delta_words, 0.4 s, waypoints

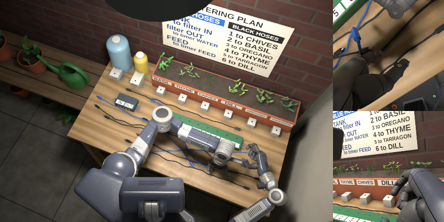R 332 1358 417, -67 52 53, 34 -43 84, 25, tips 16 19 106, 16 75 108, 7 43 74, -10 40 66, -21 39 60. L 206 1419 314, -27 70 -65, -26 -71 -65, 52, tips 70 -73 98, 33 -137 104, 6 -143 112, -18 -103 121, -30 -75 105. Base. Camera 2372, -1 91 42, 100 2 0

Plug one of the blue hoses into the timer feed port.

R tipaway 0 open 1t500500500i500501499m500500500r500500500l500500500 L right 0 open 1t498486488i501487484m500481479r495452467l480451477 B500500500
